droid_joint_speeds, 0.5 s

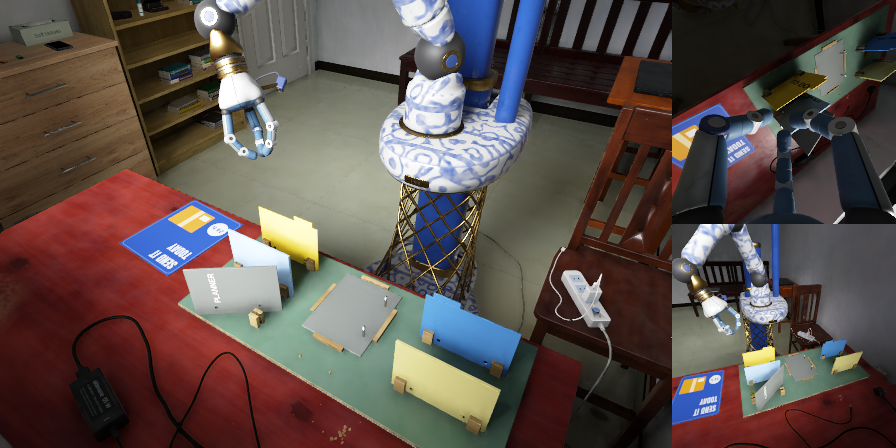R joints 40 29 -1 97 30 66 -93, 467 -206 972, 19 43 -88, 77 49 41, 20, tips 0 -23 144, 13 8 143, -13 8 143. Torso joints 522. Base. Camera 1037 323 1377, -67 -42 -61, -52 86 -2

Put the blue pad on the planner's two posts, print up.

[0.03, 0.41, 0.01, -0.42, 0.26, 0.19, 0.46, 0.77, 0.000, -0.008, 0.005, 0.018, 0.010, 0.009, -0.018, 0.010, 0.009, 0.000, 0.000, 0.000, 0.000]
